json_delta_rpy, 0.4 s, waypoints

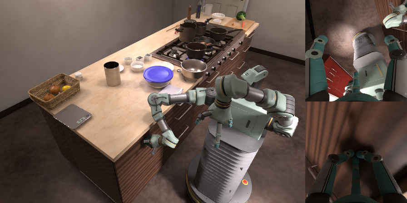R 403 -483 759, 7 -82 -57, -10 -58 81, 7, tips 0 -15 149, 8 5 147, -10 4 147. L 451 -43 1218, 0 0 -100, 0 -100 0, 142, tips 0 82 147, 71 -41 147, -71 -41 147. Camera 1083 105 1876, -61 -47 -64, -61 79 0

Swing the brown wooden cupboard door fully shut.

{"right": {"position": {"x": 0.9, "y": 63.0, "z": 15.8}, "rotation": {"roll": -0.1, "pitch": -0.1, "yaw": -0.1}, "grip": 1.00, "thumb": {"thumb_x": 0.0, "thumb_y": -71.1, "thumb_z": -3.5}, "index": {"index_x": 78.8, "index_y": 46.9, "index_z": -10.1}, "middle": {"middle_x": -72.8, "middle_y": 43.4, "middle_z": -7.3}}, "left": {"position": {"x": 0.1, "y": -0.4, "z": 0.2}}}
